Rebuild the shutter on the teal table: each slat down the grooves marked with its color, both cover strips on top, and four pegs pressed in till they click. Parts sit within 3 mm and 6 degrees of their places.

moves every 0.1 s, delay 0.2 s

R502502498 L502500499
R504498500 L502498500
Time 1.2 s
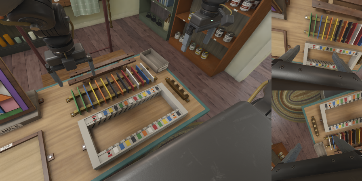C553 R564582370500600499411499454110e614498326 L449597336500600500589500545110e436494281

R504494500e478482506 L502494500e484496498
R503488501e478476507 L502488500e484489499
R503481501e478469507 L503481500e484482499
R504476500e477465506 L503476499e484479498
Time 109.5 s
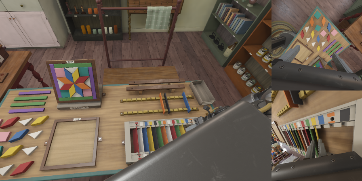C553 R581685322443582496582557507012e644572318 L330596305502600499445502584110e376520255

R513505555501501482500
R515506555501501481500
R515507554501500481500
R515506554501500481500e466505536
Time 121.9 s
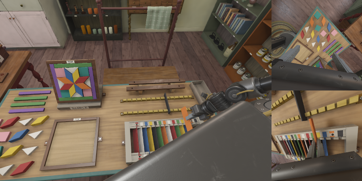C553 R584678332459591502591541509005e648563316 L330597305502600499445502584110e377520255

R525515472500500510500
R514515484
R506513494
hold
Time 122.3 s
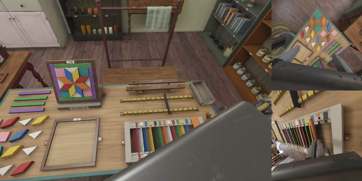C553 R596680317444583502582556511005e650563311 L330596305501600499445502584110e376520255

R502506501
hold
hold
R502505501500501501500
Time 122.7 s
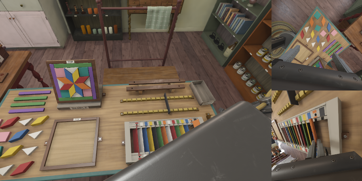C553 R598682315443582502582557511005e650566312 L330597305501600499445502584110e377520255

hold
hold
hold
hold
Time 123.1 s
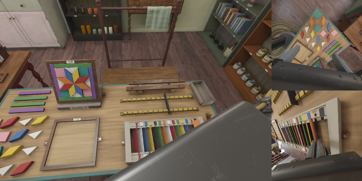C553 R598682315442582502581557511005e650566312 L330597305501600499445502584110e377520255

hold
R502505502
hold
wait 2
R502509500
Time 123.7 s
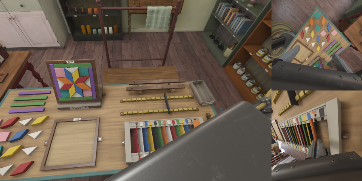C553 R598682315442582502581557511005e649566312 L330597305501600499445502584110e377520255

R502514499
R502516498497502500500
R500515498494503499500
R494519500494502499500
R488524501495500500500
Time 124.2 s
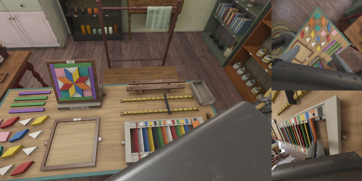C553 R598685315442582501581557510005e649569313 L330597305501600499445502584110e377520255

R487525501
R489522501499500500500
R494515501
hold
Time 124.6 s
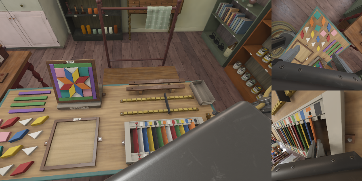C553 R594692314443582496582558506005e645575316 L330597305501600499445502584110e377520255

hold
R502504500
hold
R502504500500501500510
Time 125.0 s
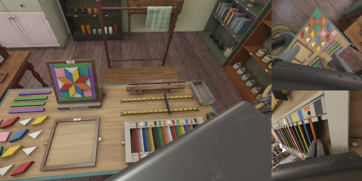C553 R592694314443582496582557506005e644578316 L330597305501600499445502584110e377520255

R501504501500501500507
hold
hold
R506498504
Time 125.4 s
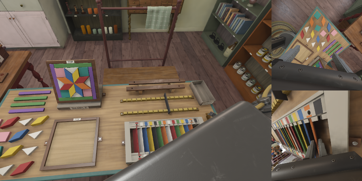C553 R592694314443582496582557506012e644578316 L330597305501600499445502584110e377520255

R513485509
R513477522
R505478538500500499500
R490486549500500496510
